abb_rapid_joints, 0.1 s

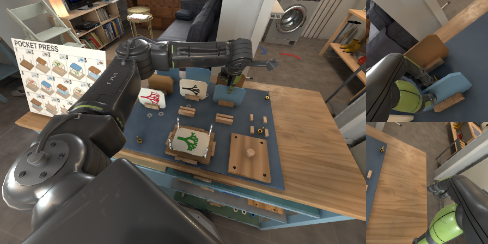R joints 114 45 -77 111 83 -97 65, 457 -159 296, 0 0 -100, 100 0 0, 96, tips 15 -12 123, 21 106 124, 4 106 125, -13 107 122, -28 104 102. L joints 92 35 -90 87 56 -81 77, 611 194 95, 0 0 -100, -93 -38 0, 2, tips 15 -37 125, 24 -54 126, 7 -54 126, -10 -41 65, -21 -39 59. Torso joints 319. Base. Head 38 50. Camera 83 47 482, 50 39 -77, 61 -79 0
T_ROB_R: MoveAbsJ [114.3,44.6,-76.7,110.6,83.0,-97.1,64.6], vmax, fine, tool0;
T_ROB_R: g_MoveTo 96.0;
T_ROB_R: Set_thumb [14.9,-12.0,123.1];
T_ROB_R: Set_index [21.1,105.6,124.2];
T_ROB_R: Set_middle [3.9,106.3,125.3];
T_ROB_R: Set_ring [-12.5,106.7,121.6];
T_ROB_R: Set_little [-28.1,104.4,102.2];
T_ROB_L: MoveAbsJ [92.1,35.5,-90.4,87.3,55.9,-81.1,76.6], vmax, fine, tool0;
T_ROB_L: g_MoveTo 2.1;
T_ROB_L: Set_thumb [14.9,-36.9,125.2];
T_ROB_L: Set_index [24.1,-54.0,126.1];
T_ROB_L: Set_middle [6.8,-54.0,126.0];
T_ROB_L: Set_ring [-10.0,-40.7,65.4];
T_ROB_L: Set_little [-21.2,-39.2,59.4];
Set_torso [318.6];
Set_base [0.0,0.0,0.0];
Set_head [37.6,50.3];

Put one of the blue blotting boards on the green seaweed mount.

T_ROB_L: g_MoveTo 0.3;
T_ROB_L: Set_thumb [16.5,-55.1,119.1];
T_ROB_L: Set_index [22.1,-45.4,122.6];
T_ROB_L: Set_middle [5.7,-50.1,122.4];
T_ROB_L: Set_ring [-10.0,-40.7,62.4];
T_ROB_L: Set_little [-21.2,-39.2,56.4];
Set_base [0.1,-0.1,0.0];
